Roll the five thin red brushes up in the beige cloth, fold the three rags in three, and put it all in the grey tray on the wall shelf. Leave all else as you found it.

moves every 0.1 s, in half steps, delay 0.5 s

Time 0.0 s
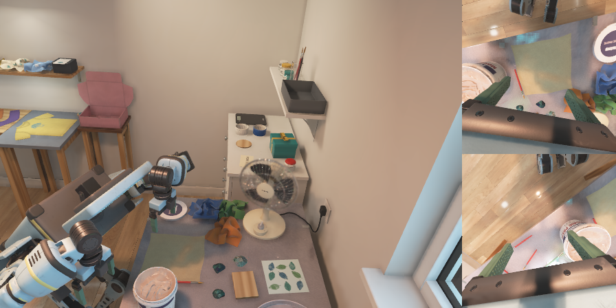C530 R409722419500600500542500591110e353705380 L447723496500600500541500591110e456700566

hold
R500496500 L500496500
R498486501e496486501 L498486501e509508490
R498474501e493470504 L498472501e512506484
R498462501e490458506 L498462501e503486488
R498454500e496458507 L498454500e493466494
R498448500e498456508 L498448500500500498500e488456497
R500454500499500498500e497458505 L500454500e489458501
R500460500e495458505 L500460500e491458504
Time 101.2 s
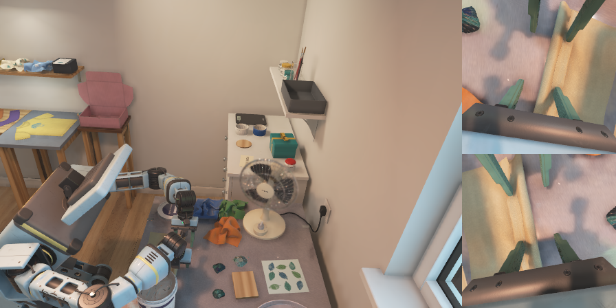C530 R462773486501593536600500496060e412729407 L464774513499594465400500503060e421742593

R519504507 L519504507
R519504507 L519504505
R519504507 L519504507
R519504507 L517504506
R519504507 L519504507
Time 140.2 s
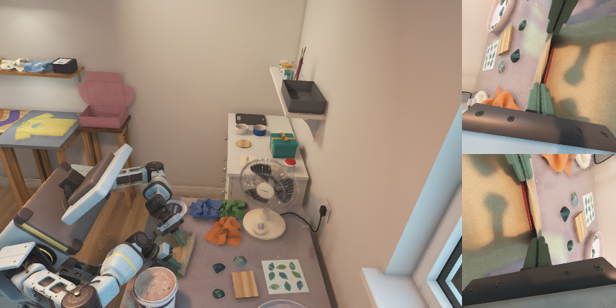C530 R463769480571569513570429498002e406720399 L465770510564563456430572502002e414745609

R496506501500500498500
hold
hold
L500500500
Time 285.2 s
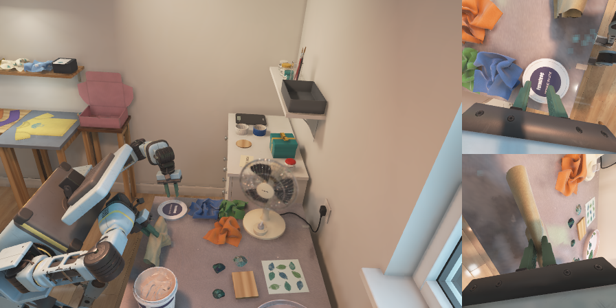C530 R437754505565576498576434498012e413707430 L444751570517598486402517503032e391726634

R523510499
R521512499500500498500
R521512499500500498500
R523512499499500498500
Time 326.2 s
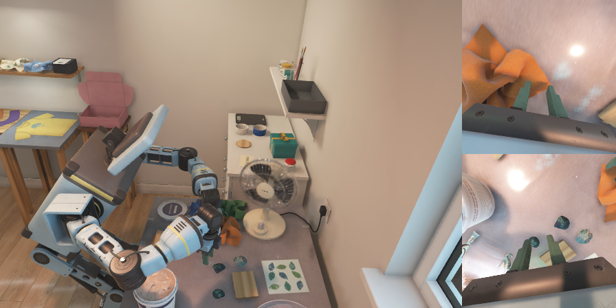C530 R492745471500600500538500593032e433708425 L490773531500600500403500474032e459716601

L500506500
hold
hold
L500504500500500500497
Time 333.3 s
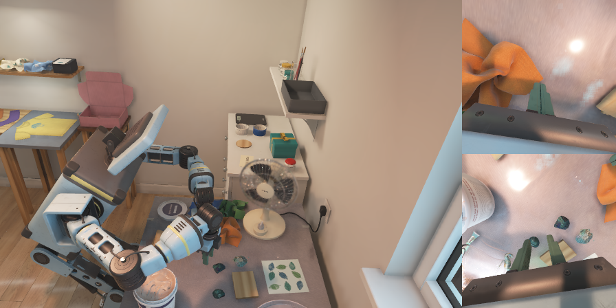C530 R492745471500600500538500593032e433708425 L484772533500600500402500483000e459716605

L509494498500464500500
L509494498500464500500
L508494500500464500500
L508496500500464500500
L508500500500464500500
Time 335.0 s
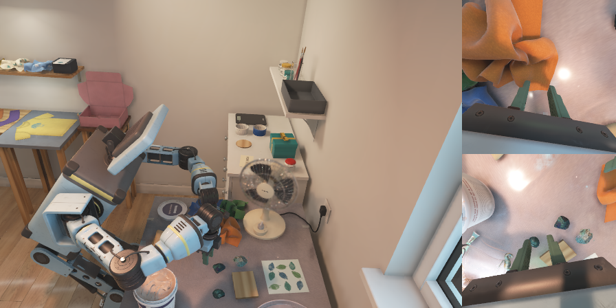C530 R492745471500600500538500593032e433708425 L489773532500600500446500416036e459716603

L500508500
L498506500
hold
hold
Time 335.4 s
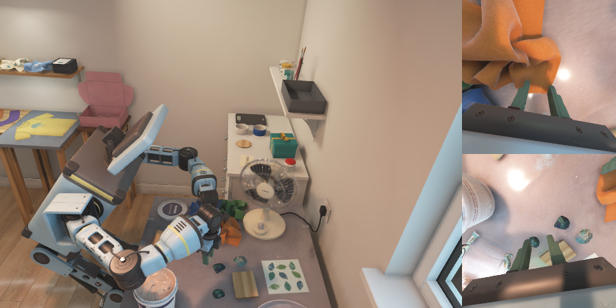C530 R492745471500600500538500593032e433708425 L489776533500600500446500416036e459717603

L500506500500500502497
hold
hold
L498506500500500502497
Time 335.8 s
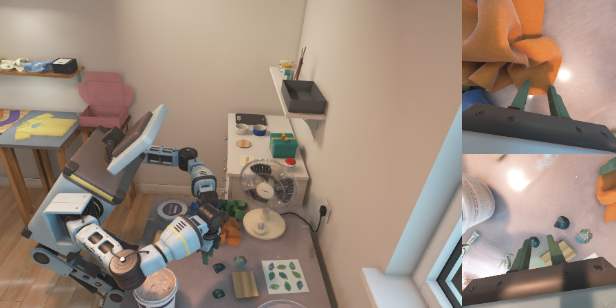C530 R492745471500600500538500593032e433708425 L489776533501600500446500416036e458718603

hold
L498506500500500500497
hold
L498506500500502502497
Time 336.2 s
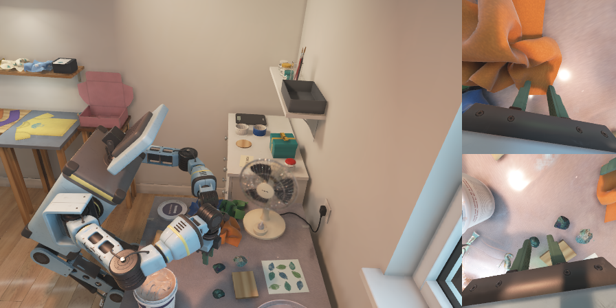C530 R492745471500600500538500593032e433708425 L490776533500600500446500416033e458718603

hold
L499506498500500502497
hold
L498506500500500502497
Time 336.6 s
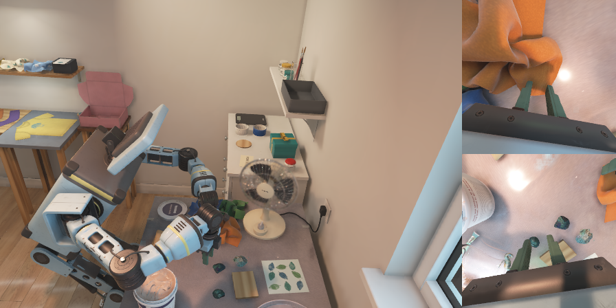C530 R492745471500600500538500593032e433708425 L490776533501600500446501416028e458717603

L498506500
L498506500500500502497
hold
L498506500500500500497
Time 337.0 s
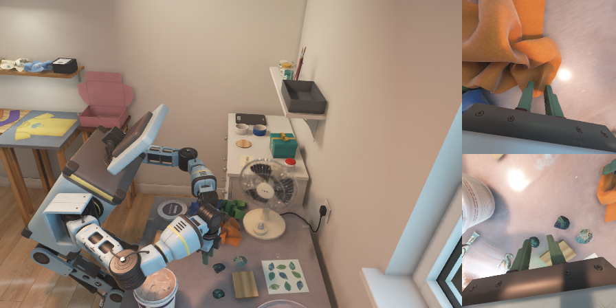C530 R492745471500600500538500593032e433708425 L490776533500600500446501416022e458718602

hold
L498506500498500501497
hold
L498506500500500502497
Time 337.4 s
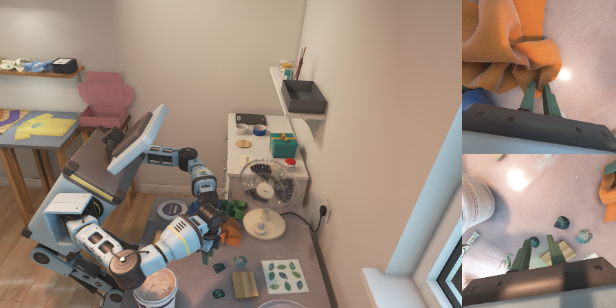C530 R492745471500600500538500593032e433708425 L490776533500600500446500416016e458718602

hold
L499506498500502500497
hold
hold
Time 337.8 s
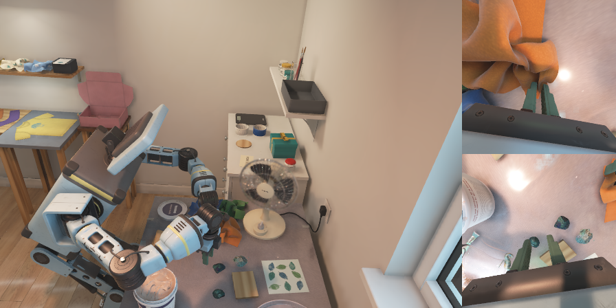C530 R492745471500600500538500593032e433708425 L490776533500600500446500416011e458718603

L498506500500500502500
hold
L498506500500500500508
hold
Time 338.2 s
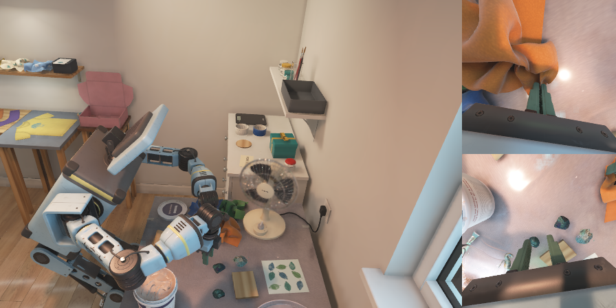C530 R492745471500600500538500593032e433708425 L489776533501600500446500416002e458718603

hold
L498506500500500502500
hold
hold
R501502502 L498502500500502500504
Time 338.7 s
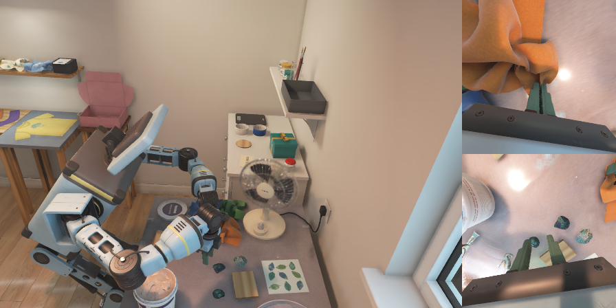C530 R492745471500600500538500593032e433708425 L489776533501600500446500416003e458718603

R503502505 L496500501500504500500
R506504508 L495496503500506502500
R509506513 L493492504500506502500
R515510522 L488488507500516500500
R521514532 L483488510500528500500
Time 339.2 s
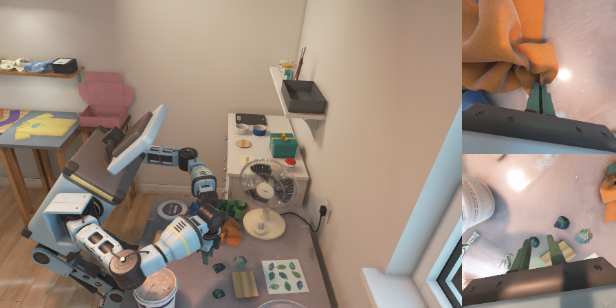C530 R492745471500600500538500593032e433708425 L489776533500600500446500416003e458718603

R527516542 L479488511500534500500
R530516546 L476488513500534500500
R530518546 L476488515500534500500
R526518546 L474490514500534500500
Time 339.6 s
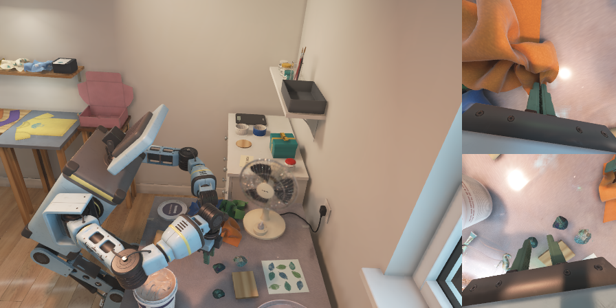C530 R494746473500600500538500593032e435709427 L488775533500600500442500419002e459717604

R522516545 L476492513500532502500
R520514546e521496538 L477494511500530502500
R517512547500502498500 L477496511500526500500
R513510547 L477498511500526500500
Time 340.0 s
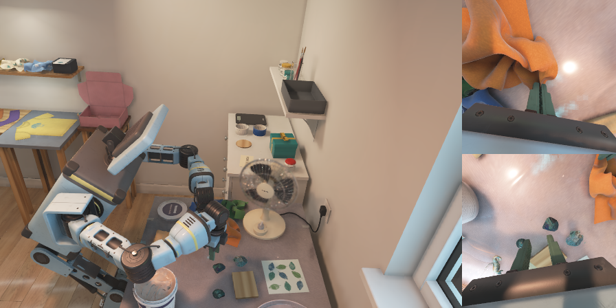C530 R500749482499600500538500593032e442710436 L483773536500600500424500435002e459715609

R513510547500502500500 L477496509500528500500
R513512547500502500500 L477498511502528500500
R513512547 L479498511502526500500
R512512542500502500500 L479498509500524500500
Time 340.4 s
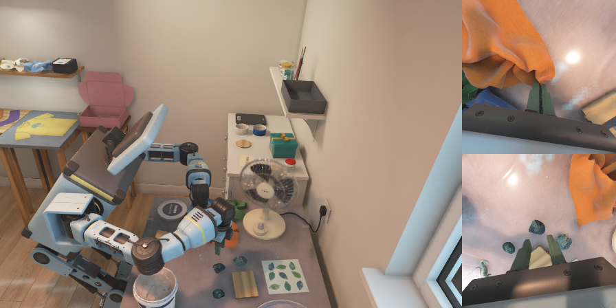C530 R504753492499600500538500593032e446710444 L478771538500600500411500455002e458715613

R508508527 L486498505500516500500
L495500503
hold
hold
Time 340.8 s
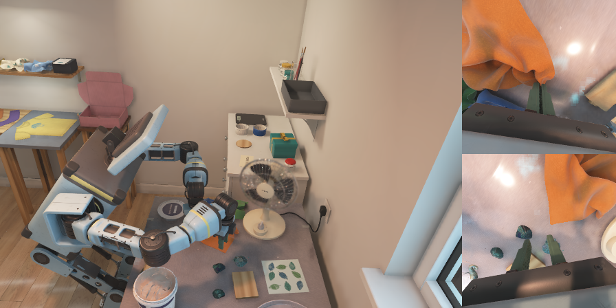C530 R507755502500600500539500592032e450711453 L473771541500600500404500474002e458715616

hold
hold
R496516509500506500504
R489532518500510500500
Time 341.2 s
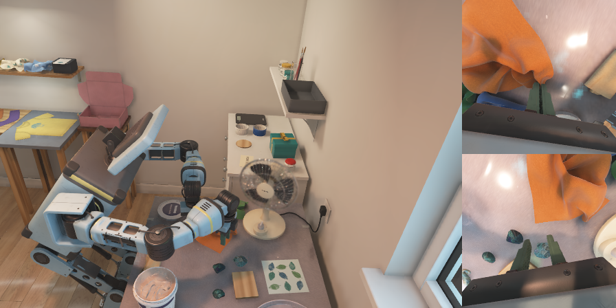C530 R508756507500600500540500592032e451711456 L471770542500600500402500483002e458715617

R486540523500512500500
R488538524500512498500
R488538522500512500500
R489536518500510500500
R493532513500506500500
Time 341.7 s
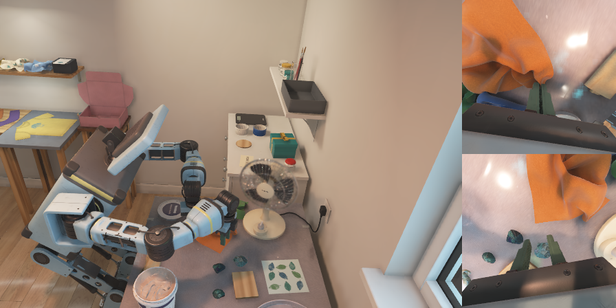C530 R508759508500600500543500590036e451713456 L471770542500600500402500482002e458715617

R496528507
R497526503
R498524501
R500518500
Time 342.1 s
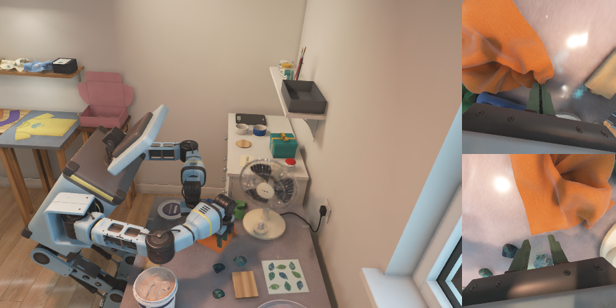C530 R505767513500600500551500586036e451717458 L471770542500600500402500482002e458715617

R500514500
R500512500
R500510500
hold
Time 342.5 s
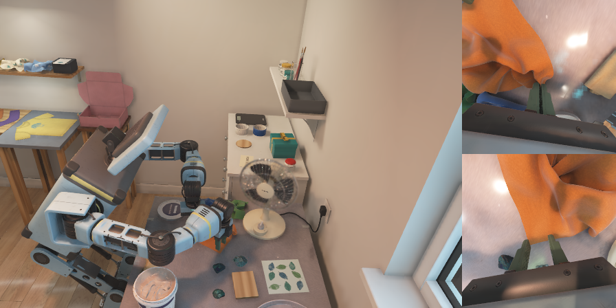C530 R504773514500600500552500585036e451720458 L471770542500600500402500482002e458715617

hold
R500506498500500500497
hold
hold
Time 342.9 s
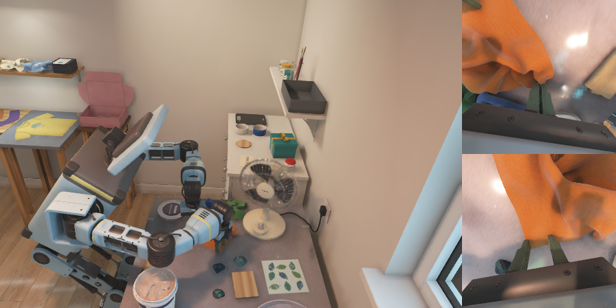C530 R504776514500600500552500585036e451721458 L471770542500600500402500482002e458715617

R500506500500500502497
hold
R500506500500500500497
hold
R499506498500500500497
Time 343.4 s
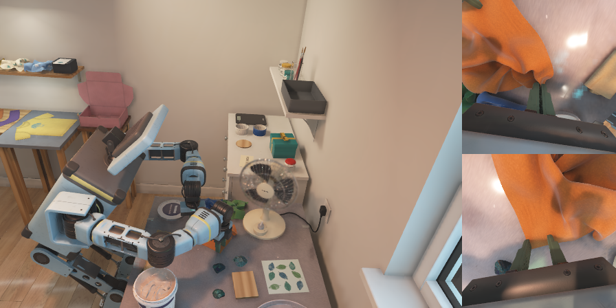C530 R504776514501600500552499585033e451721458 L471770542500600500402500482002e458715617

hold
R500506500498500501497
hold
R498506500500500500497
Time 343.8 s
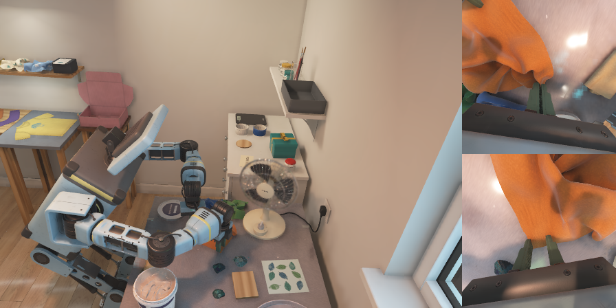C530 R504776514500600500552499585028e451721458 L471770542500600500402500482002e458715617

R499506498
R499506498500500502497
hold
R500506500500500502497
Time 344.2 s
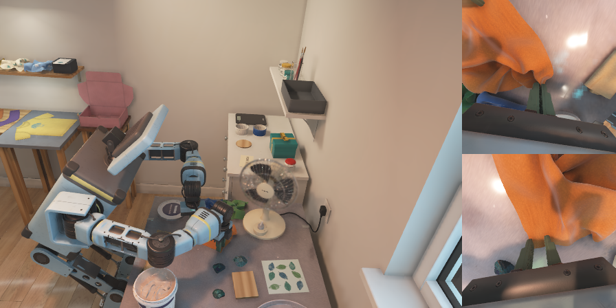C530 R504776514500600500552500585022e451721458 L471770542500600500402500482002e458715617

hold
R500506498500500500497
hold
R499506498500500500497
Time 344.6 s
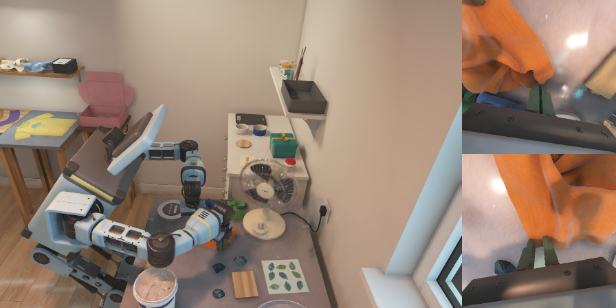C530 R504776514500600500552500585017e451721458 L471770542500600500402500482002e458715617

hold
R500506500500502502497
hold
R500506500500500500497
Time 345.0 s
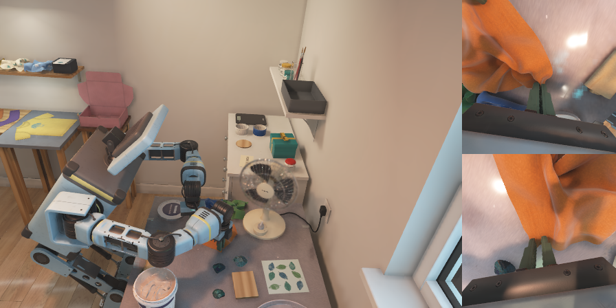C530 R504776514500600500552500586012e451721458 L471770542500600500402500482002e458715617

hold
R499506498
hold
hold
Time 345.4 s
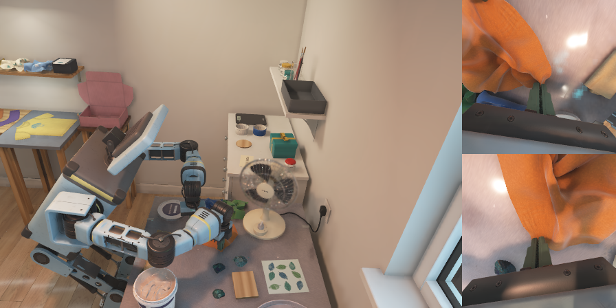C530 R504776514500600500552500585002e451721458 L471770542500600500402500482002e458715617

R498498500
R498490500
R500484500
R500482500
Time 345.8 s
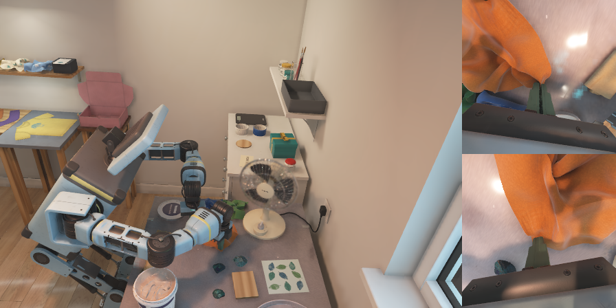C530 R504776514501600500552499585000e451721458 L471770542500600500402500482002e458715617

hold
hold
hold
R502498500500500500540
R503496503500500500540
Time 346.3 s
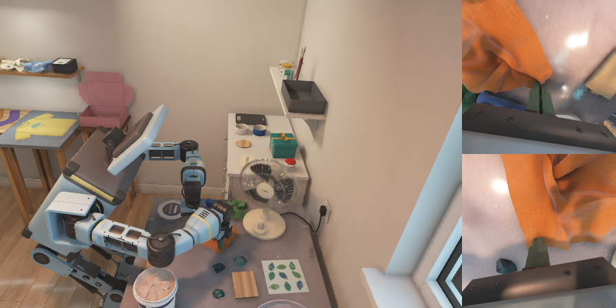C530 R504773514500600500552500585000e451720458 L471770542500600500402500482002e458715617

R503496503500500500540
R501498502500500500529
hold
hold
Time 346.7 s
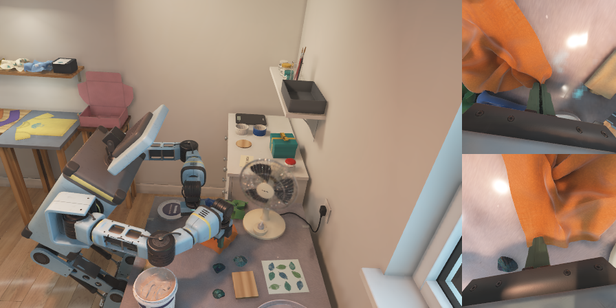C530 R504773514500600500552500585000e451720458 L471770542500600500402500482002e458715617

hold
R500506500
R500510502
R501514502
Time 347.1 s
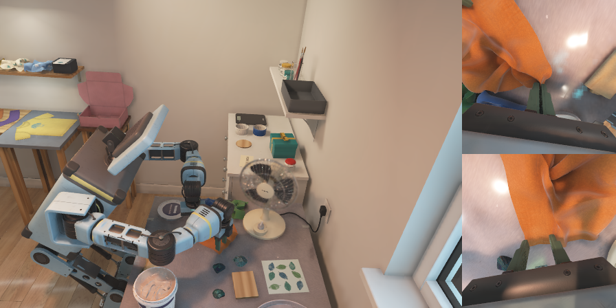C530 R505772515500600500552500585048e452719458 L471770542500600500402500482002e458715617

R501514502
R500512502
R500510502
R500508502
R500508500
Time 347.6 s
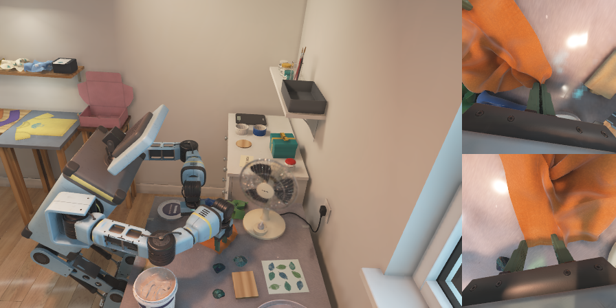C530 R505773515500600500552500585048e452720459 L471770542500600500402500482002e458715617

hold
hold
R498506500500500500497
R498506500500500500508
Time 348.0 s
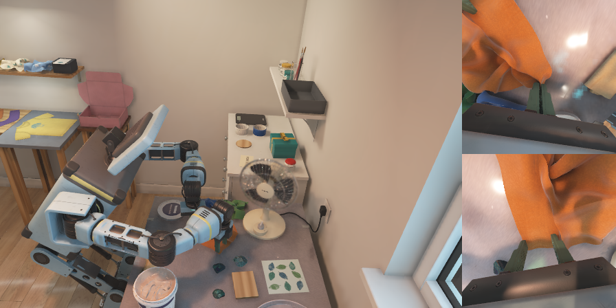C530 R505776515500600500552500585048e452721459 L471770542500600500402500482002e458715617

R500506500500500502497
hold
hold
R498506500500500500497
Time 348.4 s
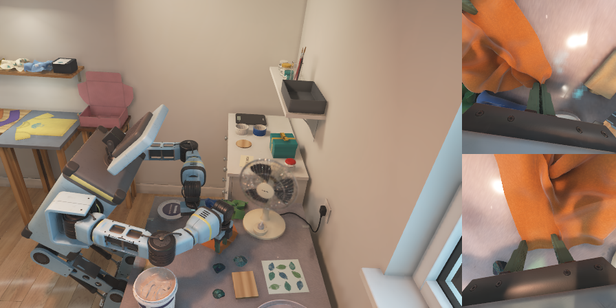C530 R505776515501600500552500585045e452721459 L471770542500600500402500482002e458715617

hold
R498506500500500500497
hold
R500506500500500502497
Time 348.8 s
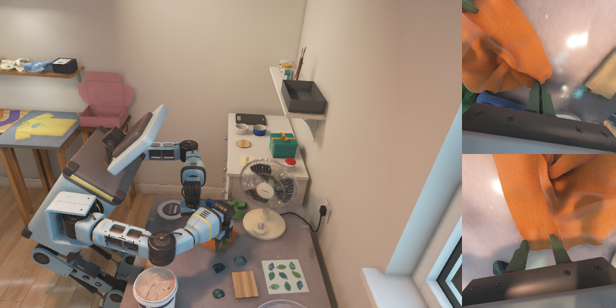C530 R505776515500600500552500585042e452721459 L471770542500600500402500482002e458715617

hold
R500506500500500500497
hold
R499506498500500500497
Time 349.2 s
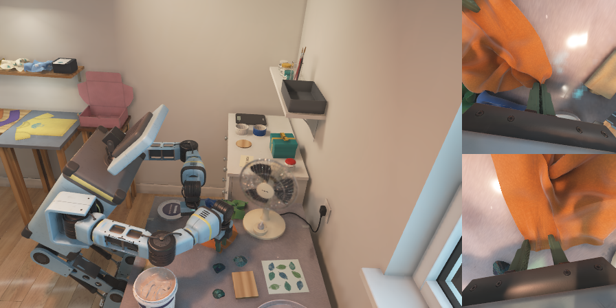C530 R505776515501600500552500585037e452721459 L471770542500600500402500482002e458715617

hold
R500506500500500502497
hold
R500506500500500500497
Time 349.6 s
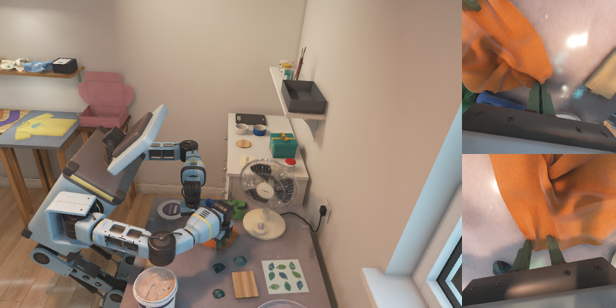C530 R505776515501600500552500585031e452721459 L471770542500600500402500482002e458715617

hold
R499506498500500500497
hold
R498506500500500502497
